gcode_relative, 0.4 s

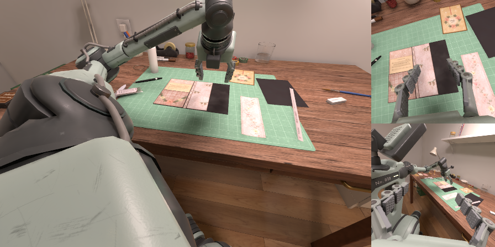R 355 -116 995, -17 98 -7, 98 17 -7, 116. L 456 414 838, 45 40 -80, 67 -74 1, 71. Camera 115 70 1050, 42 62 -66, 83 -56 0

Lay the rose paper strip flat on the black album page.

T1 G91 G1 X0.0 Y-0.1 Z0.0
T2 G91 G1 X12.8 Y-50.0 Z-0.7
